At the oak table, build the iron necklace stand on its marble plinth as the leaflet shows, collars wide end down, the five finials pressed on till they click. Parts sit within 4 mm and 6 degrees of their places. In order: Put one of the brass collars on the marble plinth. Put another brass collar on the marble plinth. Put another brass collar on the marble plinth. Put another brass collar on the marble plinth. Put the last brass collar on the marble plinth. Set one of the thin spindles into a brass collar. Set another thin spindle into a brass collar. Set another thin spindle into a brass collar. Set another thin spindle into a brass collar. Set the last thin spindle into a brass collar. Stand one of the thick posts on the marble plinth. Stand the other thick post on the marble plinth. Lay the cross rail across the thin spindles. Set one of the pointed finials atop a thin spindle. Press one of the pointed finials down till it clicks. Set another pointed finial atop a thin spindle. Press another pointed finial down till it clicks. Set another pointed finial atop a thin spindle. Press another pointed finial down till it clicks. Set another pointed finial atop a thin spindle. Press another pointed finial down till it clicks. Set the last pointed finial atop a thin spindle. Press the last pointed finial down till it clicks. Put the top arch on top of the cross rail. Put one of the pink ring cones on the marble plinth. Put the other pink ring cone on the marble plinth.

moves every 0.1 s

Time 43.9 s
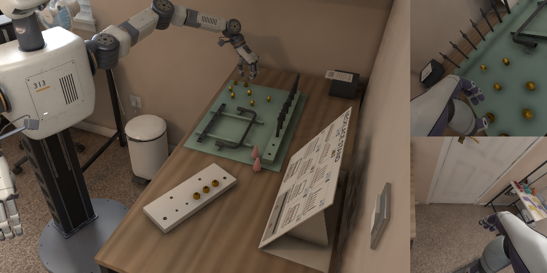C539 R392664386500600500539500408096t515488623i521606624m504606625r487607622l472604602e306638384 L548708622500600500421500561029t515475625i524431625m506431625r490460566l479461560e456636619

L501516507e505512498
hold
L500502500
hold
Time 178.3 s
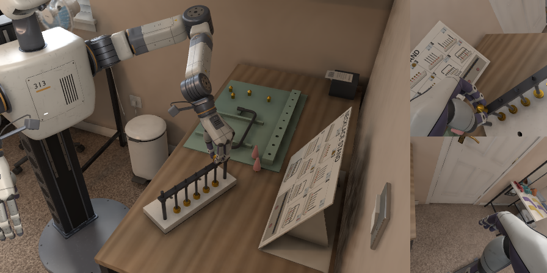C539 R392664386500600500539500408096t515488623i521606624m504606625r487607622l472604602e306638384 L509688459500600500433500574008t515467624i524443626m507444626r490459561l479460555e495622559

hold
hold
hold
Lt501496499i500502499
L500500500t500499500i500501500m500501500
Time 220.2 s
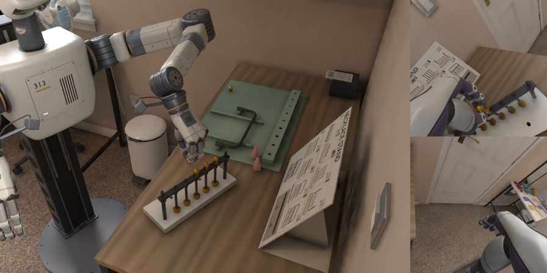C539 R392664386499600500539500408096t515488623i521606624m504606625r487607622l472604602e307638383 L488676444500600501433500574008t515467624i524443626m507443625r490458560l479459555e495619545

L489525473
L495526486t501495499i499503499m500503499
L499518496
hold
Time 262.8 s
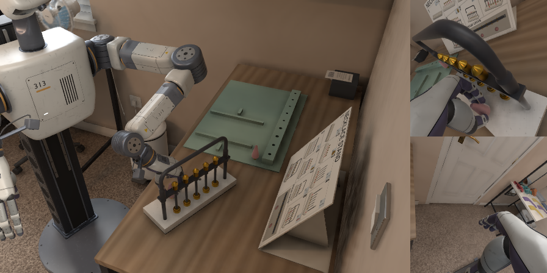C539 R392664386500600500539500408096t515488623i521606624m504606625r487607622l472604602e307638383 L474710445500600500402500479018t515471625i524438625m506438626r490459561l478460555e489634507

L500505500
L500505500
L500505500
L500505500
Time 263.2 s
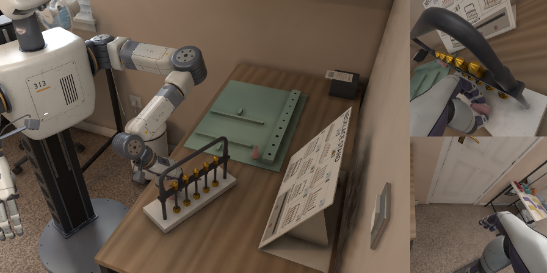C539 R392664386500600500539500408096t515488623i521606624m504606625r487607622l472604602e307638383 L474712445500600500402500479018t515471625i524438625m506438626r490459561l478460555e489635506

hold
hold
L500500500
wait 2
Lt500497499i500501500m500502499
Lt501500500i500499500m500501500
Lt500502500i500498500m500498500
Lt500504500i500496500m500495500
Lt500507500i500493500m500491500r500500501l500500501
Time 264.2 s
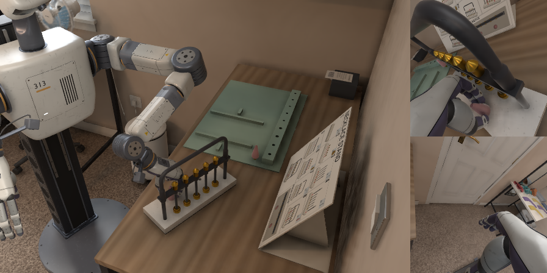C539 R392664386500600500539500408096t515488623i521606624m504606625r487607622l472604602e307638383 L474712445500600500402500479022t515473625i524436626m506436626r490459561l478460555e489636506

Lt500505500m500493500r500500502l500501502
Lt500502500i500497500m500497500r500501503l500501503
Lr500501503
L500495500t500499500r500500502
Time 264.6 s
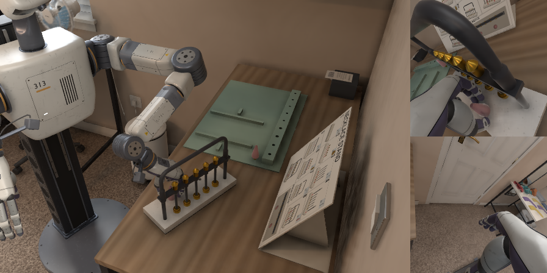C539 R392664386500600500539500408096t515488623i521606624m504606625r487607622l472604602e307638383 L474712445500600500402500479033t515478625i524430626m506430626r490460564l478461558e489636506

L500486500r500500502l501500501
L497477507i500499500m500499500
L491474520500499500500e505482514
L494476534499497500500l500500501
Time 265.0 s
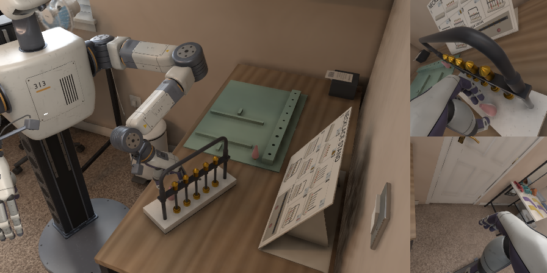C539 R392664386500600500539500408096t515488623i521606624m504606625r487607622l472604602e307638383 L472705448500600500402500478032t515477625i524430626m506429626r490460566l479461559e490631509

L506479543499493499500e513483536
L524484544498490498500e511477541
L539489538498487498500e510481543
L548494531497487498500e509489544
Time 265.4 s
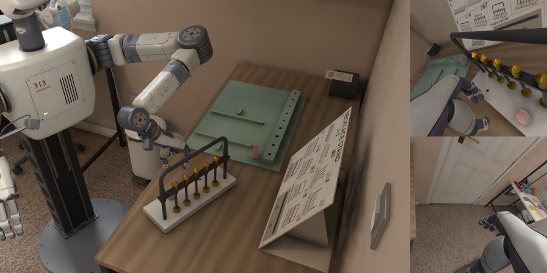C539 R392664386500600500539500408096t515488623i521606624m504606625r487607622l472604602e306638384 L479699464503600497406501467033t515477625i524429626m506429626r490460566l479461560e494624523

L553497528497486498500e509499544
L554498527497487498500e506500541
L555498527497486498500
L554498527497486498500
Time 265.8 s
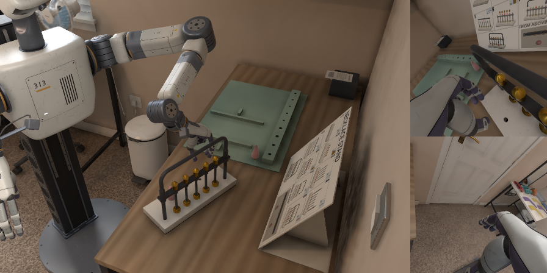C539 R392664386500600500539500408096t515488623i521606624m504606625r487607622l472604602e306638383 L500697474506600493413501451033t515477625i524429626m506429626r490460566l479461560e496624540

L554498526496486497500
L554498526497486497500
L554498526497487497500
L553498526497487497500
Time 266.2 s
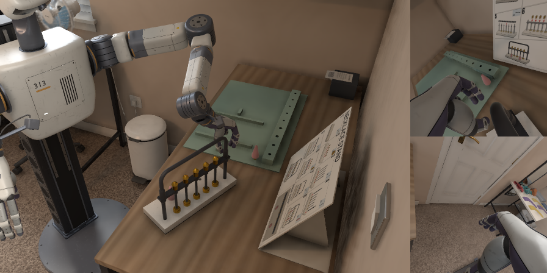C539 R392664386500600500539500408096t515488623i521606624m504606625r487607622l472604602e306638384 L521697484510599490424501436033t515477625i524429626m506429626r490460566l479461560e497626551

L554497526496486497500
L550501525497487498500
L544509522497489498500e500506507
L531516515498492498500
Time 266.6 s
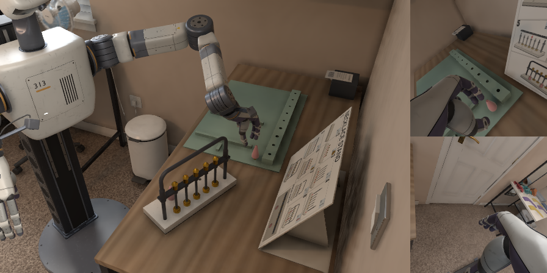C539 R392664386500600500539500408096t515488623i521606624m504606625r487607622l472604602e307638383 L540697493514598488435500424033t515477625i524429626m506429626r490460566l479461560e497629557

L517518508
L506515502
L501508500
hold
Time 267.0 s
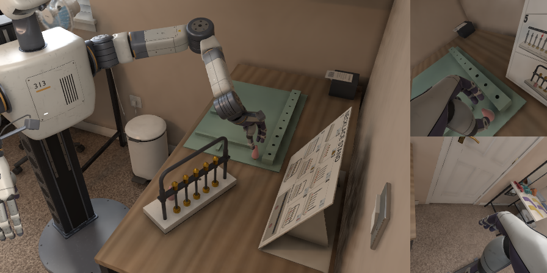C539 R392664386500600500539500408096t515488623i521606624m504606625r487607622l472604602e307638383 L545703495516598488439500421033t515477625i524429626m506429626r490460566l479461560e497632556

hold
L500500500
hold
L500504500
L500510501499499500500
L500517501
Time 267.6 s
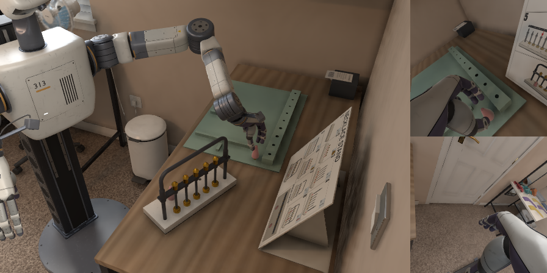C539 R392664386500600500539500408096t515488623i521606624m504606625r487607622l472604602e307638383 L545705495516598487439500421033t515477625i524429626m506429626r490460566l479461560e497632556

L500521500
L500521500
L500519500
L500513500
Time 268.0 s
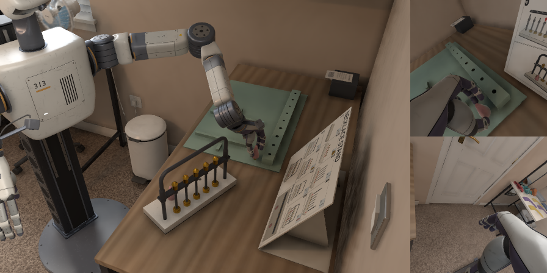C539 R392664386500600500539500408096t515488623i521606624m504606625r487607622l472604602e307638383 L545712496516598487439499421033t515477625i524429626m506429626r490460566l479461560e498636555

L500507500
hold
L500500500
Lt500493500i500506500m500506500
hold
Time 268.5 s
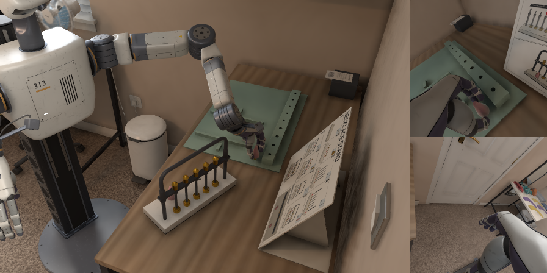C539 R392664386500600500539500408096t515488623i521606624m504606625r487607622l472604602e307638383 L545714496516598487439499421030t515476625i524430626m506430626r490460566l479461560e498637555

Lt500493499i500506499m500506499
Lt500493499i500506499m500506499
Lt500499500i500505500m500506500
Lt500497499i500501500m500501499
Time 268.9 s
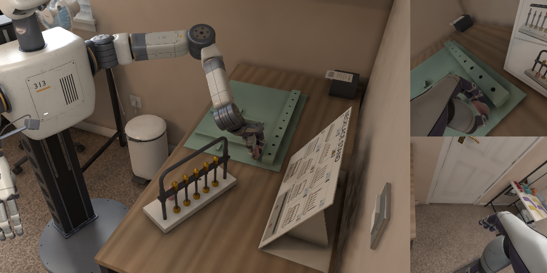C539 R392664386500600500539500408096t515488623i521606624m504606625r487607622l472604602e307638383 L545714496516598487439499421019t515471625i524437625m506436626r490460566l479461560e498637555

Lt501494498m500501499r500500498l500500498
Lt501491498i499502500m500502499r500500497
Li499503499m500504499l500500497
Lt500494499i499504499r500500497
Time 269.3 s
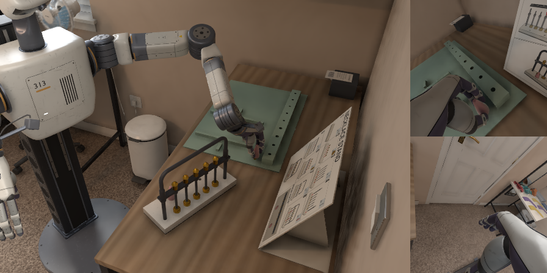C539 R392664386500600500539500408096t515488623i521606624m504606625r487607622l472604602e307638383 L545714496516598487439499421018t515469625i524436626m506436626r491460564l479461558e498637555

hold
Lr499499498l500499498
hold
L500498500
L500490500e499491502
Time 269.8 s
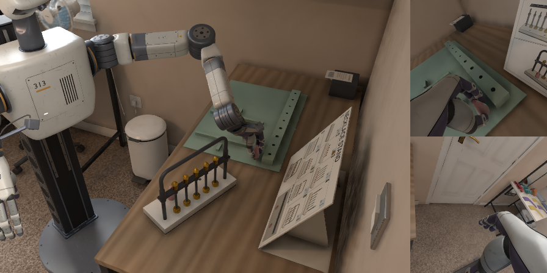C539 R392664386500600500539500408096t515488623i521606624m504606625r487607622l472604602e307638383 L545714496516598487439499421018t515470625i524437626m506436626r490459561l478460555e498637555

L498479499500501499500
L488469496500504499500
L475466493500509500500
L460475488500514500500
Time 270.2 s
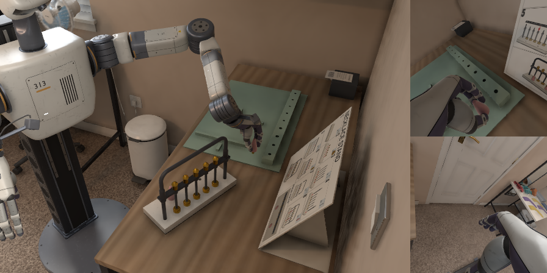C539 R392664386500600500539500408096t515488623i521606624m504606625r487607622l472604602e307638383 L541704494516598486435500424018t515470625i524437626m506436626r490459561l478460555e497632558

L448489486500518500500
L442498483501520500500e499496505
L441499482500521501500e499494501
L441498482500521501500e500494496
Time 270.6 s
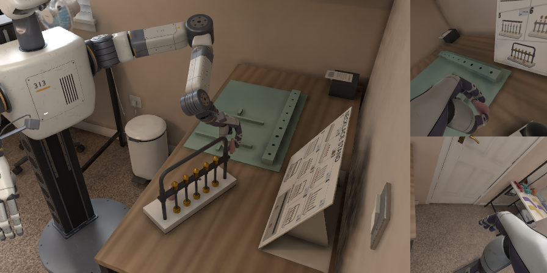C539 R392664386500600500539500408096t515488623i521606624m504606625r487607622l472604602e307638383 L520701488513598483418500443018t515470625i524437626m506436626r490459561l478460555e496630560

L440499482500522501500e500496491
L443501478500522500500e502497483
L450506472500520500500e503499472
L467512464500516501500e504502465
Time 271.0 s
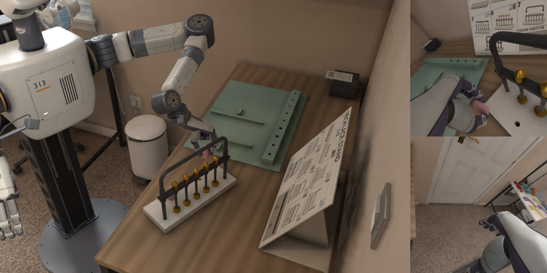C539 R392664386500600500539500408096t515488623i521606624m504606625r487607622l472604602e307638383 L498701480508598480405501468018t515470625i524437626m506436626r490459561l478460555e497628554

L486517460500512501500e503506463
L501516466e502506471
L506512477
L505506489
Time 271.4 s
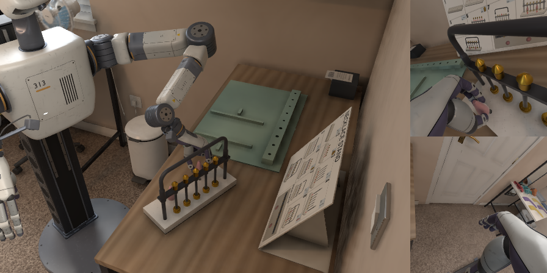C539 R392664386499600500539500408096t515488623i521606624m504606625r487607622l472604602e307638383 L495707467505598480402500478018t515470625i524437626m506436626r490459561l478460555e498630542

L502502496
L501500499500501500500
hold
hold
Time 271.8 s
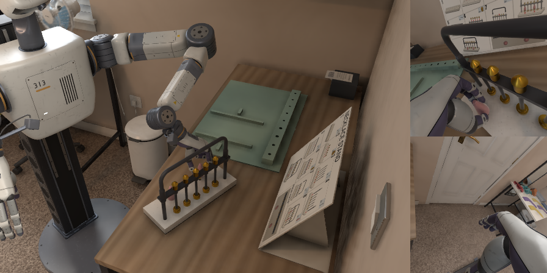C539 R392664386500600500539500408096t515488623i521606624m504606625r487607622l472604602e306638384 L496708466504598480402500479018t515470625i524437626m506436626r490459561l478460555e498631542

hold
L500501501
L499503501
L499505500
